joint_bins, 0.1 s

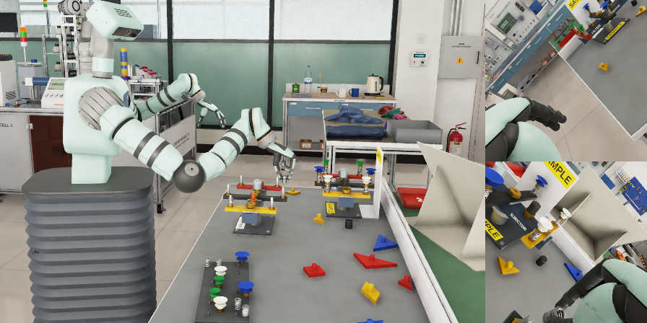R joints 50 27 -24 95 55 -119 89, 589 -180 973, 3 -1 -100, 96 -27 3, 4, tips 13 27 104, 13 48 105, 6 38 53. L joints 5 63 24 123 102 -105 45, 401 413 1038, 0 0 -100, -98 17 0, 81, tips 13 10 103, 18 -89 104, 3 -90 105. Torso joints 274. Base. Camera 252 -1683 1382, 13 96 -23, 99 -13 1

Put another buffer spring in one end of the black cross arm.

128 126 127 127 127 128 129 0 128 128 128 128 128 128 128 128 128 128 128 128 128 128 128 128 255 128 128 128 128 128 128 128 128 128 128 128 128 128
